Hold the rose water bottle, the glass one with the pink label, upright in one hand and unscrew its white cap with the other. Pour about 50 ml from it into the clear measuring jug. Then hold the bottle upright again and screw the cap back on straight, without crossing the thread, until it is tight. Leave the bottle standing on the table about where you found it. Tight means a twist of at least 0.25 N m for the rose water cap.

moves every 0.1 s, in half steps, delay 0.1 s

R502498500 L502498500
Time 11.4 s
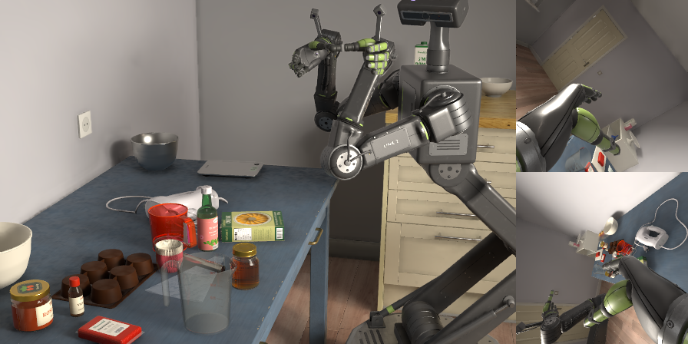C518 R539573774517494402409537482096t515488623i521606624m504606625r487607622l472604602e561638854 L553556654419495442442503581096t515512623i521394624m504394625r487393622l472396602e553629686

hold
Ri501500500r500489501l500498501
Ri502500500m501500500r500458494l502476507
Rm502500500r502436467l506446496
Rm502500500r503448447l507438468
Ri501500500r502475456l504461454
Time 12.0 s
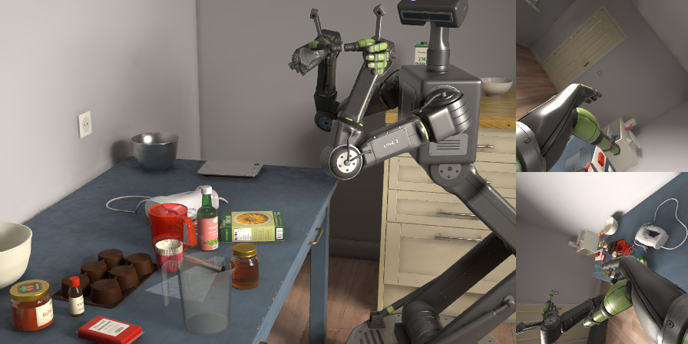C518 R539573774517494402409537482096t515488623i523605624m505606625r488564614l474578609e561638854 L553556654419495442442503581096t515512623i521394624m504394625r487393622l472396602e553629686

Rl502488462
Rl500500484
Rr500501495l501500495
R504498498
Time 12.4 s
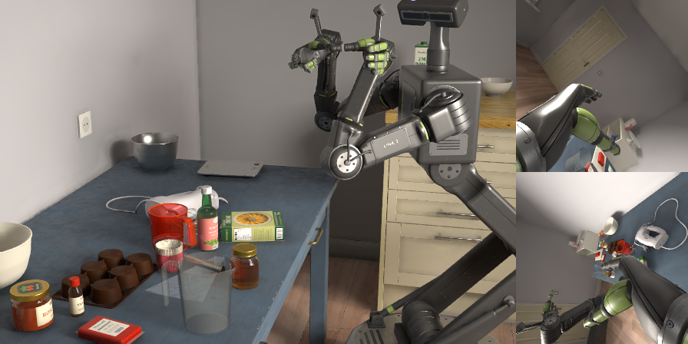C518 R539573774517494402409537482096t515488623i524605624m506606625r490539571l479539562e561638854 L553556654419495442442503581096t515512623i521394624m504394625r487393622l472396602e553629686

R508494494498496498500
R515490487492492494500l500501499e498496500
R521486479489488487500e498494502
R529480473485484481500e496490500
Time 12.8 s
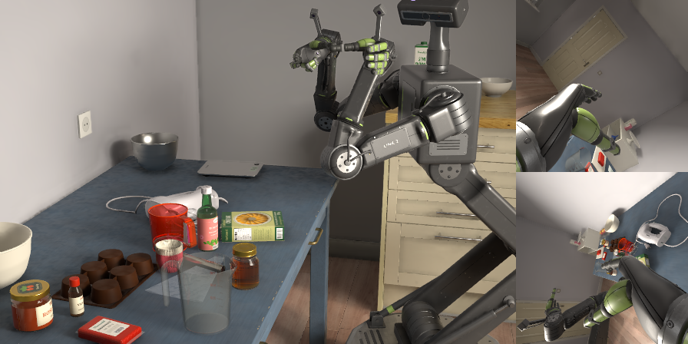C518 R540572773519491402410539479096t515488623i524605624m506606625r490540567l479539560e561637854 L553556654419495442442503581096t515512623i521394624m504394625r487393622l472396602e553629686

R536474470481478475500e494488498
R542472464480472467500e492486498
R546468462478468457500e490484498
R550462462477466449500e490480498
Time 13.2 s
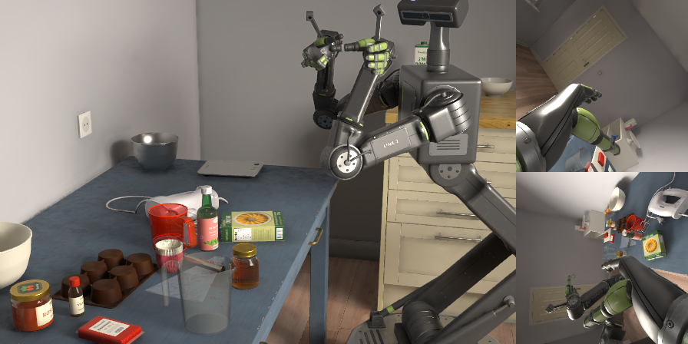C518 R548567766531474409424551459096t515488623i524605624m506606625r490540566l479539560e560635854 L553556654419495442442503581096t515512623i521394624m504394625r487393622l472396602e553629686

R550458464477464441500e488480495
R546456466477460431500e488478497
R540456468480458419500e488476495
R527456471485456409500e490474500
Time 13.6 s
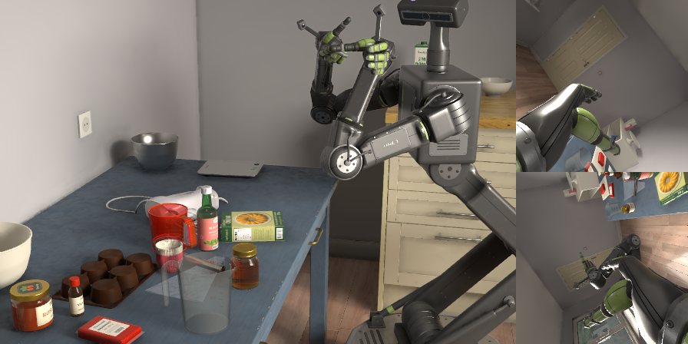C518 R558557758536443426466566433096t515488623i524605624m506606625r490540566l479539560e557630853 L553556654419495442442503581096t515512623i521394624m504394625r487393622l472396602e553629686

R511458471487456399500e490472500
R494464470491458389500e490470500
R478472465496458382500e488470495
R458486462498462376500e490470498
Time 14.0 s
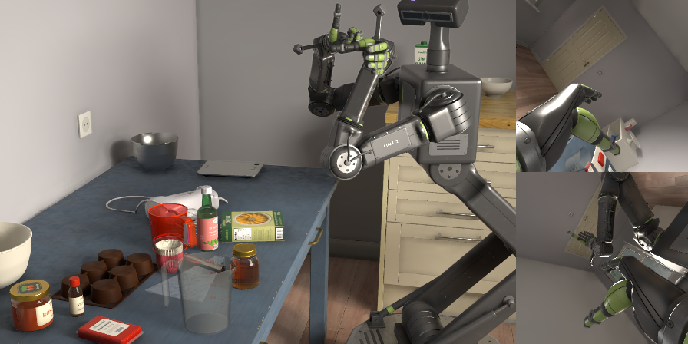C518 R560548753509421440530560426096t515488623i524605624m506606625r490540566l479539560e555623853 L553556654419495442442503581096t515512623i521394624m504394625r487393622l472396602e553629686

R440504457500466370500e490470494
R426524454503472366500
R414548454503478362500
R406572457501488360500
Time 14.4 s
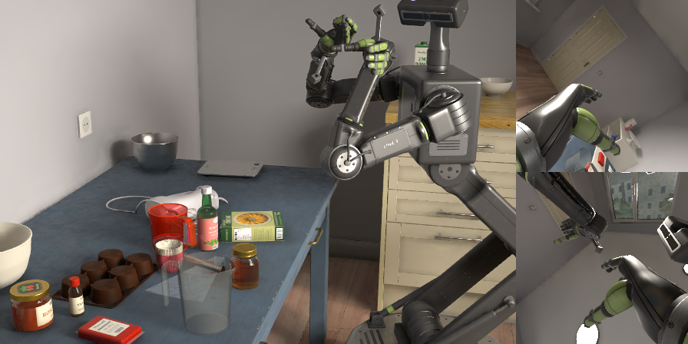C518 R544549742448445435582489444096t515488623i524605624m506606625r490540566l479539560e553616852 L553556654419495442442503581096t515512623i521394624m504394625r487393622l472396602e553629686

R404596465501498360500
R405618477499508364500e498466502
R410636492499520368500e498466502
R421648512498534374500e498464502
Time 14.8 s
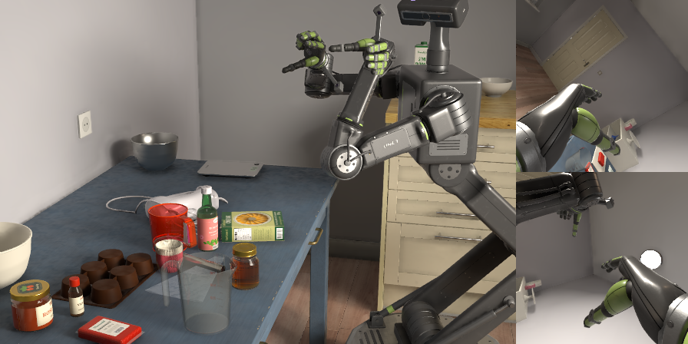C518 R522572734428515433532421448096t515488623i524605624m506606625r490540566l479539560e552609852 L553556654419495442442503581096t515512623i521394624m504394625r487393622l472396602e553629686

R432656533498546382500e500462502 Le500498500
R445652553497556392500e502460502
R460650572499564402500e502462500
R476640589502570414500e502466498
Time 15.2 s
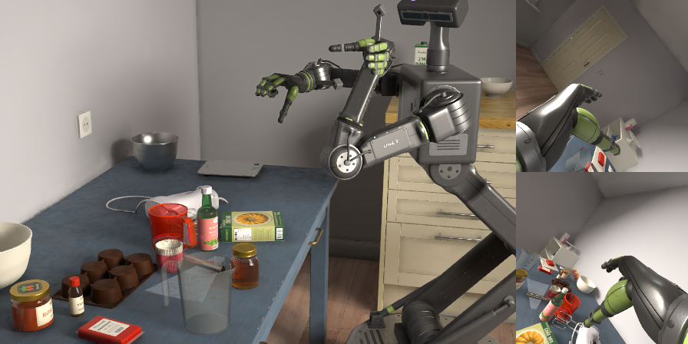C518 R507608741450571451444430456096t515488623i524605624m506606625r490540566l479539560e552601852 L553556654419495442442503581096t515512623i521394624m504394625r487393622l472396602e553629686

R487624599506572428500e502470498
R501610606509574438500e502472496
R511590607512572451500e502472496
R519572605514568461500e502476496
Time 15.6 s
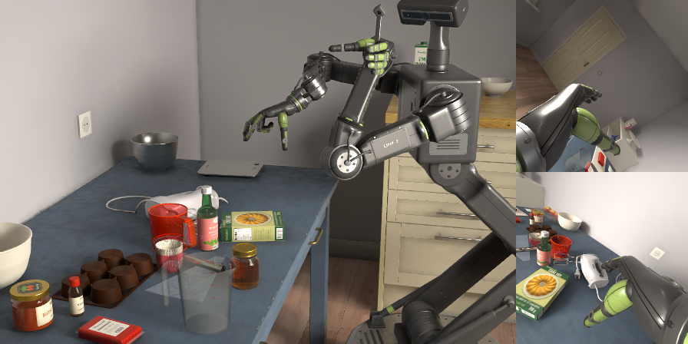C518 R504638763477593472403476500096t515488623i524605624m506606625r490540566l479539560e552595853 L553556654419495442442503581096t515512623i521394624m504394625r487393622l472396602e553629686

R523556599516564469500e502478498
R526542589517556475500e502478498
R526530577515548481500e502484498
R525518565515542487500e502486500
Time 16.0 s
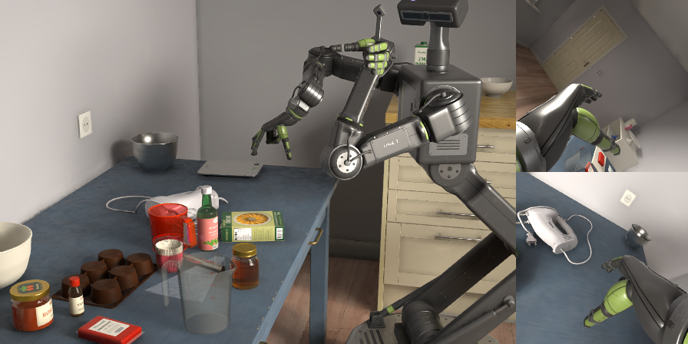C518 R510652785492599489411498545096t515488623i524605624m506606625r490540566l479539560e553590853 L553556654419495442442503581096t515512623i521394624m504394625r487393622l472396602e553629686

R521512553513532489500e500490494
R518506539510524493500e500492498
R513502525506514496500e500496498
R505500510504506498500
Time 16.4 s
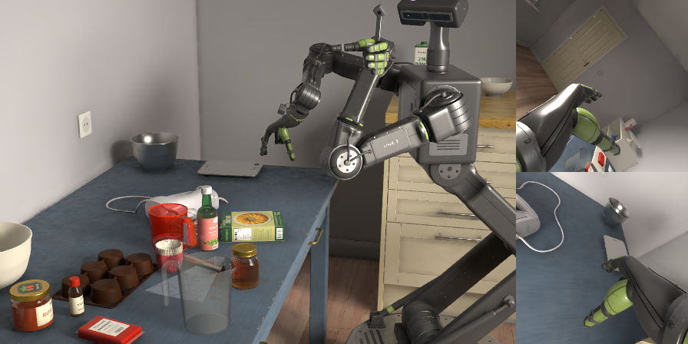C518 R514655798499600498425501567096t515488623i524605624m506606625r490540566l479539560e554588853 L553556654419495442442503581096t515512623i521394624m504394625r487393622l472396602e553629686

hold
hold
hold
hold
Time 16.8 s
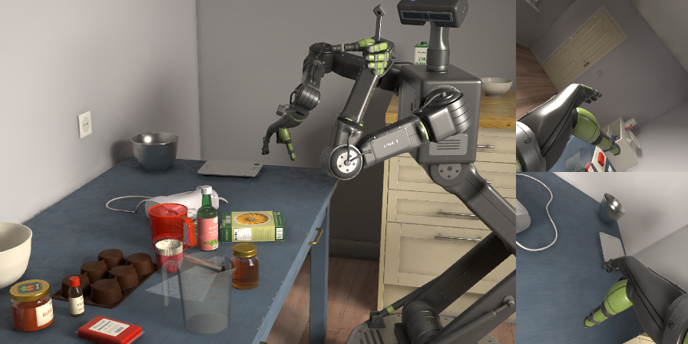C518 R515656799500600500427500569096t515488623i524605624m506606625r490540566l479539560e554588853 L553556654419495442442503581096t515512623i521394624m504394625r487393622l472396602e553629686

R504498500
R504496500
hold
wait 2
L494504502
